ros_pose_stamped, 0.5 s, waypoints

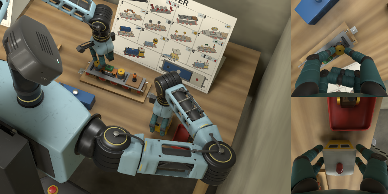R 381 -238 39, 0 0 -100, -99 -16 0, 78, tips 18 -47 131, 19 47 131, -19 47 131, -19 -47 131. L 447 52 91, 0 0 -100, 47 88 0, 18, tips 18 18 131, 19 -16 132, -19 19 81, -19 -12 104. Base. Camera -388 -540 1459, 48 24 -84, 52 -85 6
right_pose: {position: {x: 0.3814, y: -0.2381, z: 0.0392}, orientation: {x: -0.762, y: 0.647, z: -0.003, w: 0.001}}
right_gripper: {position: 0.0784}
right_thumb: {thumb_x: 0.0181, thumb_y: -0.0473, thumb_z: 0.1311}
right_index: {index_x: 0.0186, index_y: 0.0472, index_z: 0.1312}
right_middle: {middle_x: -0.0186, middle_y: 0.0468, middle_z: 0.1308}
right_ring: {ring_x: -0.0186, ring_y: -0.0468, ring_z: 0.1310}
left_pose: {position: {x: 0.4473, y: 0.0516, z: 0.0914}, orientation: {x: 0.242, y: 0.970, z: 0.000, w: 0.001}}
left_gripper: {position: 0.0180}
left_thumb: {thumb_x: 0.0180, thumb_y: 0.0178, thumb_z: 0.1313}
left_index: {index_x: 0.0186, index_y: -0.0163, index_z: 0.1325}
left_middle: {middle_x: -0.0186, middle_y: 0.0193, middle_z: 0.0809}
left_ring: {ring_x: -0.0186, ring_y: -0.0116, ring_z: 0.1043}
base: {forward: 0.0000, left: 0.0000, turn_left: 0.000}

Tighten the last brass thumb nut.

right_pose: {position: {x: 0.3815, y: -0.2379, z: 0.0392}, orientation: {x: -0.762, y: 0.647, z: -0.003, w: 0.000}}
right_gripper: {position: 0.0787}
right_thumb: {thumb_x: 0.0182, thumb_y: -0.0475, thumb_z: 0.1310}
right_index: {index_x: 0.0186, index_y: 0.0475, index_z: 0.1311}
right_middle: {middle_x: -0.0186, middle_y: 0.0472, middle_z: 0.1307}
right_ring: {ring_x: -0.0186, ring_y: -0.0463, ring_z: 0.1308}
left_pose: {position: {x: 0.4381, y: 0.0436, z: 0.0908}, orientation: {x: 0.569, y: 0.822, z: 0.000, w: -0.001}}
left_gripper: {position: 0.0031}
left_thumb: {thumb_x: 0.0182, thumb_y: 0.0083, thumb_z: 0.1279}
left_index: {index_x: 0.0186, index_y: 0.0011, index_z: 0.1255}
left_middle: {middle_x: -0.0186, middle_y: 0.0209, middle_z: 0.0852}
left_ring: {ring_x: -0.0186, ring_y: -0.0205, ring_z: 0.0912}
base: {forward: 0.0003, left: 0.0001, turn_left: 0.000}
